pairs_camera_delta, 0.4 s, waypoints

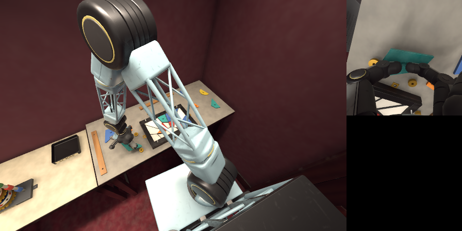R -295 193 874, -3 60 80, -84 -45 30, 7, tips 0 -17 157, 30 126 155, 0 13 159, -30 126 155. Base. Head -24 52. Camera 1705, 0 -62 -79

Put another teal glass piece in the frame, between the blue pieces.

position x=+91 y=-61 z=+29 rotation rx=-0.4 ry=-15.7 rz=-20.1 grip=-7 thumb thumb_x=+0 thumb_y=+13 thumb_z=-7 index index_x=+0 index_y=+0 index_z=+0 middle middle_x=+0 middle_y=-21 middle_z=-14 ring ring_x=+0 ring_y=+0 ring_z=+0 | base forward=+0 left=+0 turn_left=+0.0
